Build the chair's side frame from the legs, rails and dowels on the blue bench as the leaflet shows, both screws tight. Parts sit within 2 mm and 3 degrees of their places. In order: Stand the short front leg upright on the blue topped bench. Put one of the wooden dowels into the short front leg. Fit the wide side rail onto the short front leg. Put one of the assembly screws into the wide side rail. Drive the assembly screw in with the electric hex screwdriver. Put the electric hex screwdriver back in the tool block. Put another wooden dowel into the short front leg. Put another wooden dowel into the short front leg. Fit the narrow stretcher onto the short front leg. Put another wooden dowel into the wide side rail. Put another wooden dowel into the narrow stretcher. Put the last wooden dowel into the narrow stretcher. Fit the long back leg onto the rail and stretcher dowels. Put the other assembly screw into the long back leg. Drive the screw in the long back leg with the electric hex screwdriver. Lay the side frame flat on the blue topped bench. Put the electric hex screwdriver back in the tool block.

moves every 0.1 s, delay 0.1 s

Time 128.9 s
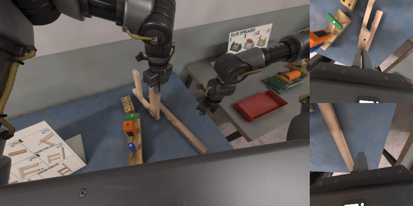C556 R562633326500600500577500564000e614532329 L502597336500600501575499567006e446506316

L499509500
L499511500
L499513500
L499514500
L499515500
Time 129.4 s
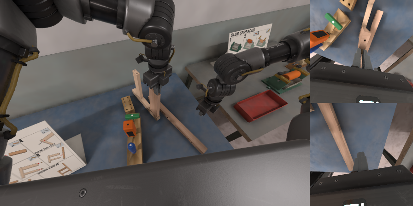C556 R562633326500600500577499564000e614532329 L502599336501600501574499567006e446507317

L499515500
L499515500
hold
hold
L500506500
L500501500499500500510
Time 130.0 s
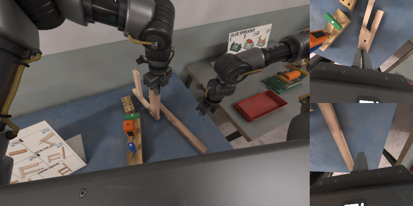C556 R562633326500600500577499564000e614532330 L502600336500600501574499567006e447508317

L500500500499500500509
hold
hold
L500499499
L500496500
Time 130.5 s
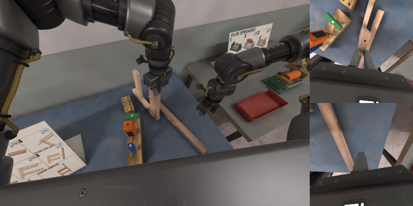C556 R562633325500600500577500564000e614532329 L502600335500600500574500567016e447508317

L499491498500499500500
L494487490500495500503e492488495
L487488480500491500500
L473503475500484500500
L460521477500478500500
